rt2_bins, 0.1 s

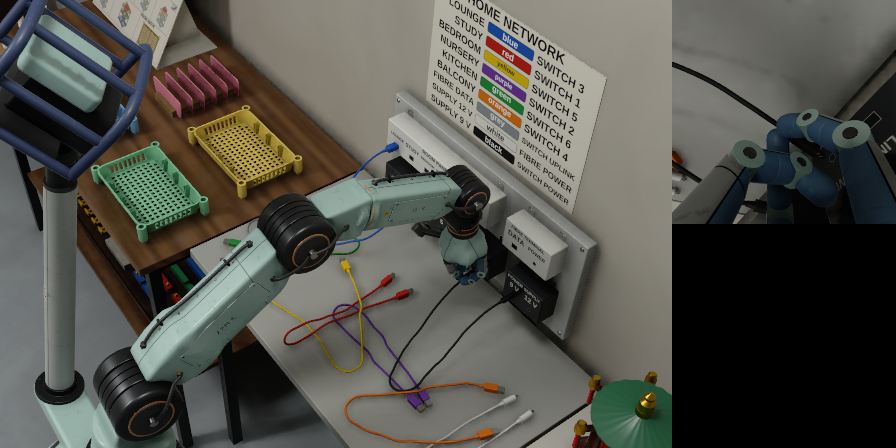R 644 -37 101, 12 0 -99, 99 5 12, 12, tips 0 28 102, 7 -2 142, -6 -2 142. Base. Camera -269 -919 1465, 40 59 -70, 83 -56 1

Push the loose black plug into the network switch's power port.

0 130 128 128 128 128 130 230 128 128 128 128 128 128 128 128 128 128 128 128
